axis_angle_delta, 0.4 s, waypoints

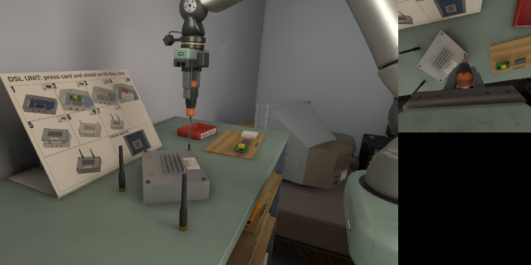R 565 -31 218, -1 0 -100, -10 -100 0, 31. Base. Camera 228 651 322, 39 -88 -28, -91 -42 4

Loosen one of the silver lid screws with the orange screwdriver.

position: 0.0 -0.1 -0.3; rotation: -0.01 0.00 1.00 54.1; gripper: 2.2
